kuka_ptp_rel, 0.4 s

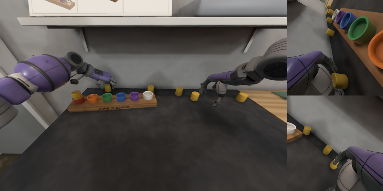R joints 140 73 -89 118 -109 68 -135, 552 -275 96, 8 0 -100, 99 8 8, 65, tips 15 6 124, 24 87 125, 6 86 125, -10 41 66. L joints 124 37 -79 52 109 -58 -80, 749 229 34, 46 10 -88, -20 98 0, 48, tips 15 -15 124, 23 -78 125, 7 -79 125, -10 -40 66. Torso joints 236. Base. Head 0 35. Camera 223 0 334, 82 0 -57, 0 -100 0

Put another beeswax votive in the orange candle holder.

R: GRIP(65.0)
L: PTP_REL {A1 -0.10, A2 0.10, A3 0.03, A4 0.18, A5 -0.06, A6 0.09, A7 0.05}
L: GRIP(39.5)
L: SET_thumb({thumb_x -0.1, thumb_y -5.2, thumb_z 0.0})
L: SET_index({index_x 0.0, index_y 5.0, index_z 0.0})
L: SET_middle({middle_x 0.0, middle_y 4.6, middle_z 0.0})
